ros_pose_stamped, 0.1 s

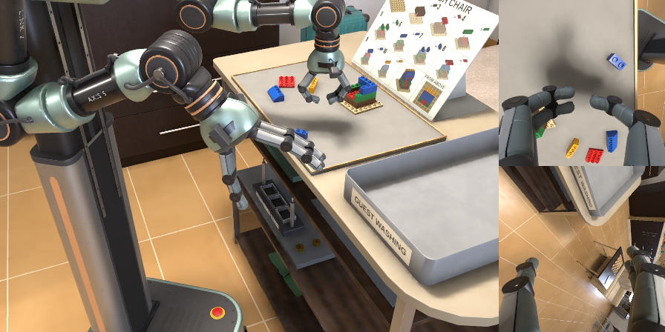R 418 -241 243, 63 -1 -77, 77 9 63, 126, tips 0 -75 146, 12 74 147, -12 74 147. L 418 308 83, 0 0 -100, -94 -34 0, 19, tips 0 19 129, 12 -17 130, -12 -17 131. Base. Camera 551 -833 712, -23 78 -59, 96 26 -3
right_pose: {position: {x: 0.4184, y: -0.2409, z: 0.2432}, orientation: {x: 0.637, y: 0.694, z: 0.225, w: 0.250}}
right_gripper: {position: 0.1261}
right_thumb: {thumb_x: 0.0000, thumb_y: -0.0749, thumb_z: 0.1456}
right_index: {index_x: 0.0115, index_y: 0.0737, index_z: 0.1467}
right_middle: {middle_x: -0.0115, middle_y: 0.0737, middle_z: 0.1467}
left_pose: {position: {x: 0.4185, y: 0.3082, z: 0.0826}, orientation: {x: -0.820, y: 0.573, z: -0.001, w: 0.001}}
left_gripper: {position: 0.0193}
left_thumb: {thumb_x: 0.0000, thumb_y: 0.0192, thumb_z: 0.1294}
left_index: {index_x: 0.0115, index_y: -0.0173, index_z: 0.1304}
left_middle: {middle_x: -0.0115, middle_y: -0.0172, middle_z: 0.1305}
base: {forward: 0.0000, left: 0.0000, turn_left: 0.000}

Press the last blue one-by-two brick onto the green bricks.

right_pose: {position: {x: 0.4183, y: -0.2412, z: 0.2431}, orientation: {x: 0.637, y: 0.694, z: 0.225, w: 0.250}}
right_index: {index_x: 0.0115, index_y: 0.0736, index_z: 0.1468}
right_middle: {middle_x: -0.0115, middle_y: 0.0736, middle_z: 0.1468}
left_pose: {position: {x: 0.3975, y: 0.2813, z: 0.0758}, orientation: {x: -0.908, y: 0.418, z: 0.000, w: 0.001}}
left_index: {index_x: 0.0115, index_y: -0.0174, index_z: 0.1304}
left_middle: {middle_x: -0.0115, middle_y: -0.0173, middle_z: 0.1305}
base: {forward: -0.0001, left: 0.0000, turn_left: 0.000}
